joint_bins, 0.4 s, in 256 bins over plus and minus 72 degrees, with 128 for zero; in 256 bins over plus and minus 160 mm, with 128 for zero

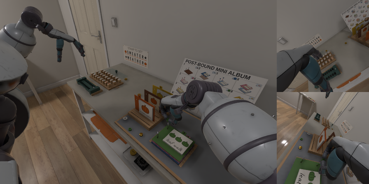R joints 126 54 -86 112 105 -57 -24, 680 -102 881, 1 3 -100, 21 98 3, 3, tips 24 40 134, 27 71 136, 9 55 79. L joints 10 77 71 125 89 -98 23, 490 526 1084, 0 0 -100, -100 0 0, 119, tips 21 14 152, 30 -130 154, 6 -130 154. Torso joints 268. Base. Camera 279 -374 1353, 53 65 -55, 76 -65 -3

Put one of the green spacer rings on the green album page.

127 128 128 128 127 129 128 0 128 128 128 128 128 128 128 128 128 128 128 128 128 128 128 128 255 128 128 128 128 128 128 128 128 128 128 128 128 128
